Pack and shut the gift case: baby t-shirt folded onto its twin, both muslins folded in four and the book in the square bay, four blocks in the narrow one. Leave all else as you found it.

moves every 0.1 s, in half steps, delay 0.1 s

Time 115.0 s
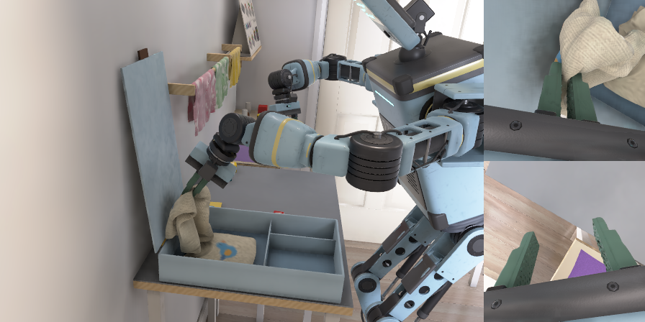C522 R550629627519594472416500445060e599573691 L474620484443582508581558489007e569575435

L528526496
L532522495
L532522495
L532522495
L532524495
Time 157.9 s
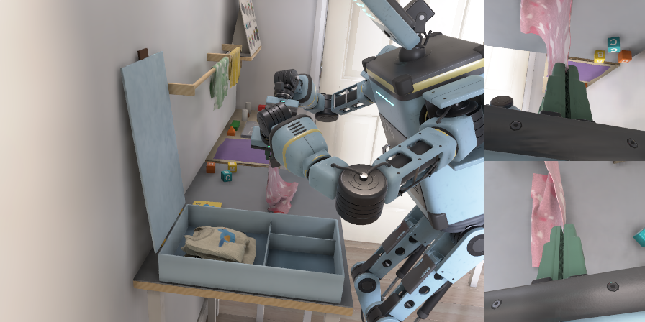C522 R534616593484574434401490514002e593612674 L527616544503574567402490515001e567595444

R474522504500502502500 L476524504
R474524504 L476524504500498502500
R476526504500500502500 L476524504
R476524504 L478524503500500502500
R476524504500500502500 L478524503501500504500
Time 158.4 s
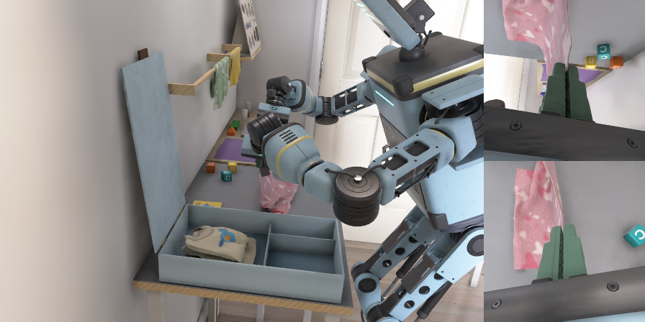C522 R527623594482574435402488514002e592615672 L520623545501574568402489514001e565599448

R476522504 L476524502
R478522503500500502500 L476524502500500502500
R478522503501500504500 L480522503
R484518500 L486516502
R490510501 L490510501
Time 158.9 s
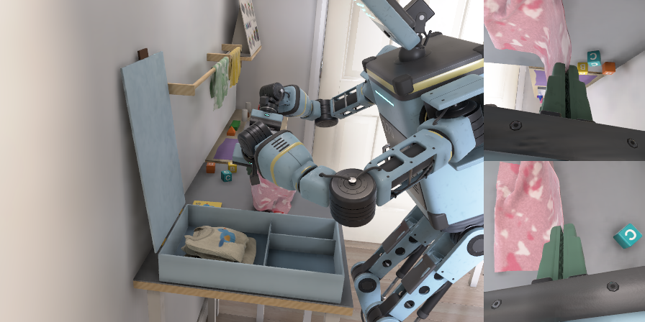C522 R520629595480573435402486514002e591617670 L513629546500573568402487514001e565601452

hold
hold
L500500500
R500500500
hold
